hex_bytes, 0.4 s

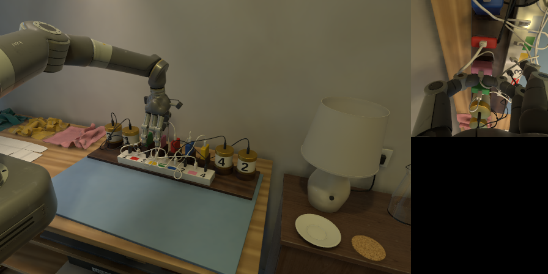R -175 478 1004, 2 99 12, -34 12 -93, 6, tips 0 -13 158, 30 94 176, 0 16 159, -30 96 176. Base. Camera 627, 2 45 89, 100 -4 0

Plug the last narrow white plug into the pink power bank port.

8047EC80D800800800FFF8008367C08008008008007AF7A8800800800800800800
